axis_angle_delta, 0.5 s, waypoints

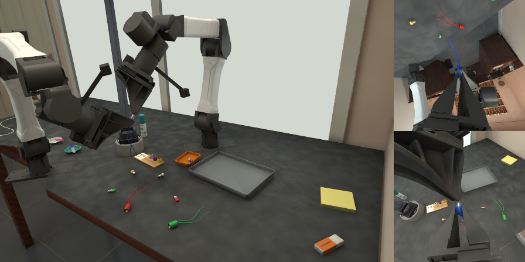R 283 19 218, -29 75 -60, 92 39 5, 13. L 272 41 239, 32 -63 -71, 91 0 40, 9. Camera 947 42 444, -90 21 -38, 25 97 -5

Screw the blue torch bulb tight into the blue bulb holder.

right position: -0.1 0.1 0.0; rotation: -0.36 0.93 0.03 0.2; gripper: 0.3
left position: -0.2 0.2 -0.2; rotation: 0.29 -0.64 -0.71 53.4; gripper: 2.7
